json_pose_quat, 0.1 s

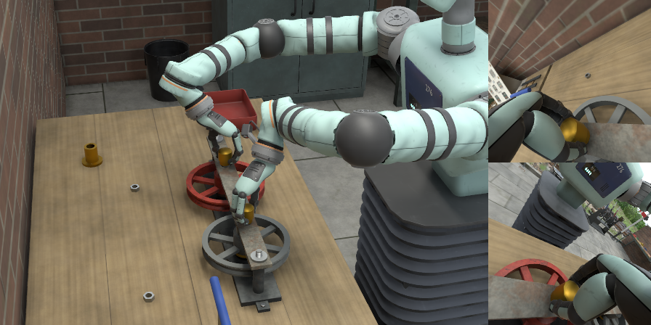R 515 -110 115, -1 1 -100, -82 58 1, 23, tips 17 22 104, 13 58 105, 3 56 104. L 514 112 115, 0 -1 -100, -71 -71 1, 24, tips 11 -20 104, 18 -58 105, 3 -56 104. Base. Camera 760 1247 970, -18 -83 -53, -98 21 0
{"right": {"position": [0.515, -0.110, 0.115], "rotation": [0.003, 0.460, -0.888, -0.004], "gripper": 0.023, "thumb": [0.017, 0.022, 0.104], "index": [0.013, 0.058, 0.105], "middle": [0.003, 0.056, 0.104]}, "left": {"position": [0.514, 0.112, 0.115], "rotation": [0.006, 0.924, -0.383, 0.003], "gripper": 0.024, "thumb": [0.011, -0.020, 0.104], "index": [0.018, -0.058, 0.105], "middle": [0.003, -0.056, 0.104]}, "base": [0.000, 0.000, 0.000]}

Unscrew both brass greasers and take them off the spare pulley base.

{"right": {"rotation": [-0.001, 0.500, -0.866, -0.001], "gripper": 0.008, "thumb": [0.017, 0.059, 0.085], "index": [0.017, 0.030, 0.093], "middle": [0.004, 0.045, 0.100]}, "left": {"position": [0.515, 0.112, 0.115], "rotation": [0.001, 0.943, -0.334, 0.002], "gripper": 0.009, "thumb": [0.018, -0.054, 0.090], "index": [0.017, -0.037, 0.097], "middle": [0.004, -0.048, 0.101]}}
